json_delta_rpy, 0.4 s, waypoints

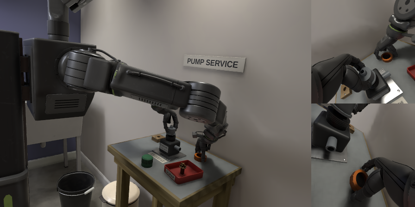R 587 -226 18, 0 0 -100, 58 82 0, 71, tips 12 -2 105, 20 81 105, 5 80 106, -8 34 55, -18 33 50. L 495 -112 119, 3 -20 -98, -100 -4 -2, 29, tips 13 -18 104, 19 -61 106, 5 -59 106, -9 -36 47, -18 -35 43. Camera -112 -748 421, 61 76 -21, 79 -61 9

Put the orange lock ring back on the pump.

{"right": {"position": {"x": 0.0, "y": -0.1, "z": -0.1}, "grip": 0.87, "thumb": {"thumb_x": 0.1, "thumb_y": 0.1, "thumb_z": 0.0}, "index": {"index_x": 0.3, "index_y": -0.1, "index_z": 0.6}, "middle": {"middle_x": 0.0, "middle_y": 0.2, "middle_z": 0.0}, "little": {"little_x": 0.6, "little_y": 0.1, "little_z": -0.9}}, "left": {"position": {"x": 1.2, "y": -0.1, "z": -6.4}, "rotation": {"roll": 0.5, "pitch": -0.5, "yaw": 0.0}, "grip": 0.19, "thumb": {"thumb_x": 2.1, "thumb_y": -21.3, "thumb_z": -5.9}, "index": {"index_x": -0.5, "index_y": 11.3, "index_z": -2.6}, "middle": {"middle_x": 0.0, "middle_y": 8.3, "middle_z": -2.4}, "ring": {"ring_x": -0.3, "ring_y": 0.6, "ring_z": 0.6}, "little": {"little_x": 0.6, "little_y": 0.8, "little_z": 0.8}}}
